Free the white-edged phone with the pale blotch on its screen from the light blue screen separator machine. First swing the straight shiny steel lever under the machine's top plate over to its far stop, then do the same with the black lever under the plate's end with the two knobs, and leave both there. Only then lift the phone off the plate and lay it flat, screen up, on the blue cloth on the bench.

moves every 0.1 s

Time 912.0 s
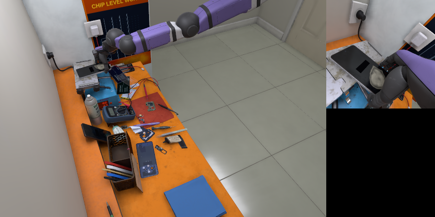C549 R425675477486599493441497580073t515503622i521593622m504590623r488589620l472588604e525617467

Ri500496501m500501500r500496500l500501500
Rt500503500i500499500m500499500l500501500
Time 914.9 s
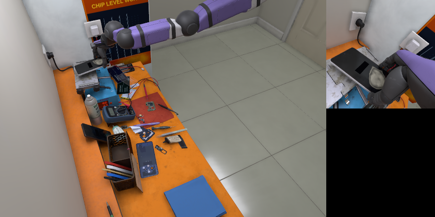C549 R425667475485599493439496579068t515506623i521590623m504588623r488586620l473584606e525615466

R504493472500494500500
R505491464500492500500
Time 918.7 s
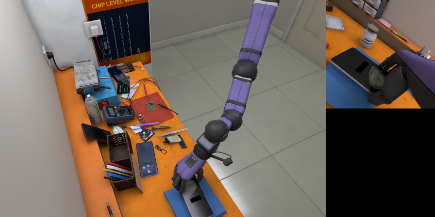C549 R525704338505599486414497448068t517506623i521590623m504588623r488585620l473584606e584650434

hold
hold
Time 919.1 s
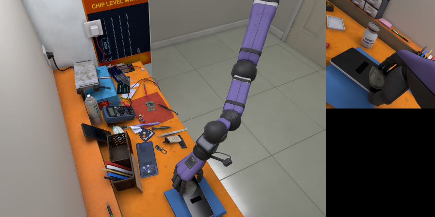C549 R525705337506599485415497448068t515506623i521590623m504588623r488586620l473584606e583650434

R499515497500498500500
R499514497
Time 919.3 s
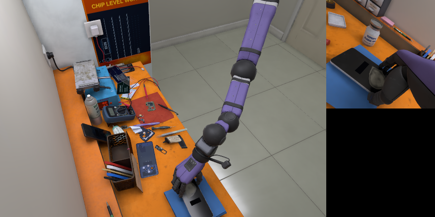C549 R525709337506599485416497446068t515506623i521590623m504588623r488586620l473584606e582650434

R500511497499499500500
R500508498
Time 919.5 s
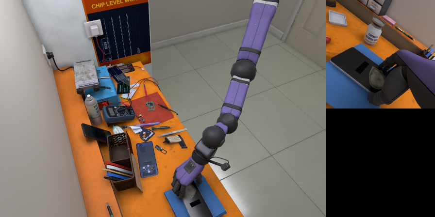C549 R525711336506599485416497446068t515506623i521590623m504588623r488586620l473584606e582649433

R500506500
R500505500t503546487i499474500m500484498r500495500l500499500
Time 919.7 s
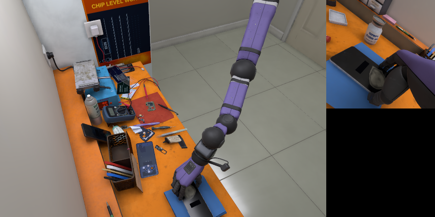C549 R525712336506599485416497446068t515506623i521590623m504588623r488586620l473584606e582649433

R500503500l500498501
hold
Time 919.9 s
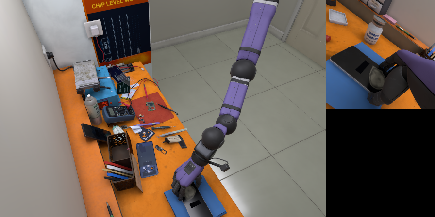C549 R525713336506599485416497446068t515506623i521590623m504588623r488586620l473583606e581649433

hold
R500502500501500500500t503541489i500477500m500486498r500497500l500501500
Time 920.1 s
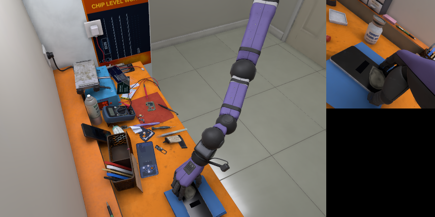C549 R525713336506599485416497446068t515506623i521590623m504588623r488586620l472582606e581649433

Rt501522498i500491501m500497500r500504500l499508498
R500501500t500497500i500505499m500509500r500509500l500511496
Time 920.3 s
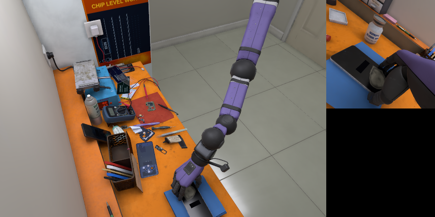C549 R525713336506599485416497446070t515506623i521591622m504589623r488588620l472586605e581648433

Rt500488499i500509498m500513500r500514500l500514494
Rt500486498i500509497m500513499r500513499
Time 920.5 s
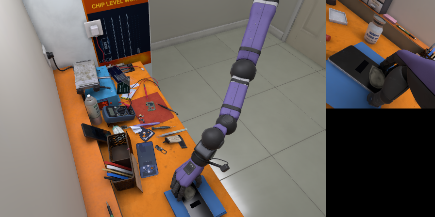C549 R525713336506599485416497446081t515501623i521597621m504597623r488597620l472595602e581648433

Rt500486498m500510499r500508499l500506497
Rt500491498i500502499m500507499
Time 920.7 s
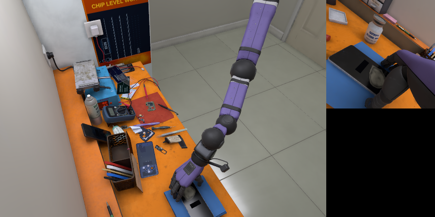C549 R525713336506599485416497446093t515493622i521601620m504603623r488602619l472598600e581648433

Rt499494499
R500495500m500502500
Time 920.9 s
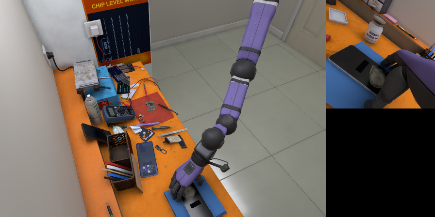C549 R525713336506599486416497446093t515490621i521600620m504605622r488602619l472599600e581648433

R500486500t500506501i500501500m500498500r500496500l500498501
R501477501t500516502i500497501m500494501
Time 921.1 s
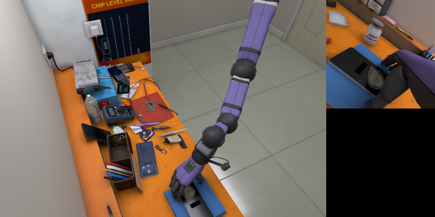C549 R525709336506599485416497446093t515493622i521601620m504604622r488600619l472598600e582649433

R501471503t500504501i500500501m500496501r500501500l500501500
R504466508r500503500
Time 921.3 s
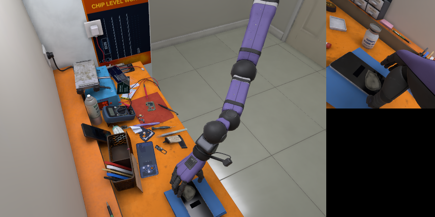C549 R525702337506599485416497446087t515498623i521600620m504601623r488600619l472598600e583650434

R508462515
R511461521
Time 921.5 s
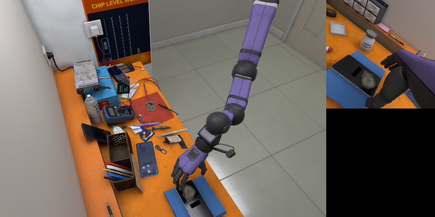C549 R527694341506599485416497446091t515495622i521600620m504601623r488602619l472599600e585653436

R512461523
R511466520
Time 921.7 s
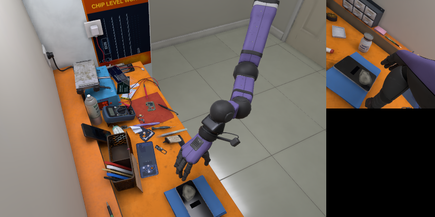C549 R530686346506599484416497446091t515495622i521600620m504601623r488602619l472599600e587655438

R509475515
R505485509
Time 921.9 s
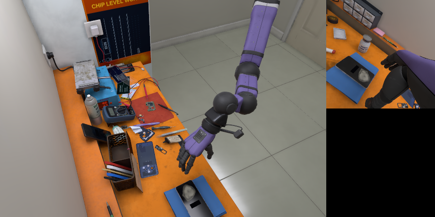C549 R532681349506599484416497446091t515495622i521600620m504601623r488602619l472599600e588655437

hold
hold
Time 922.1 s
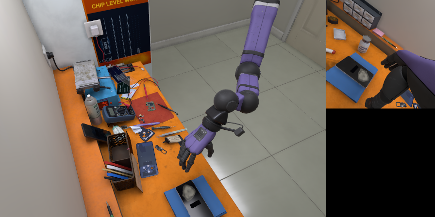C549 R532680349506599485416497446091t515495622i521600620m504601623r488602619l472599600e588655437

hold
R500500500
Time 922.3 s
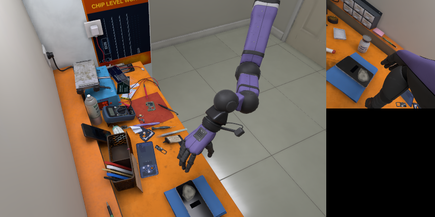C549 R532681349506599485416497446091t515495622i521600620m504601623r488602619l472599600e588654437

hold
hold
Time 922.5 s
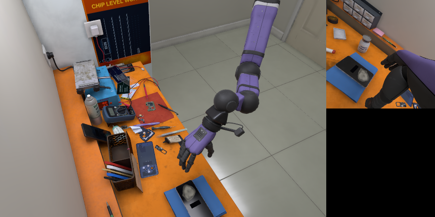C549 R532680349506599485416497446091t515495622i521600620m504601623r488602619l472599600e588654436

hold
hold
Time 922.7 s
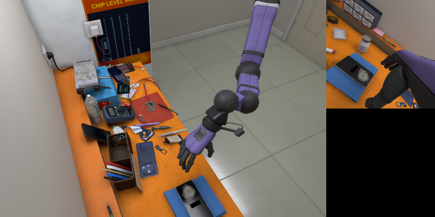C549 R532680349506599485416497446091t515495622i521600620m504601623r488602619l472599600e588654436

hold
hold
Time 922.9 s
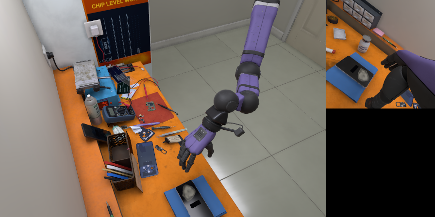C549 R532680349506599485416497446091t515495622i521600620m504601623r488602619l472599600e588654436

done
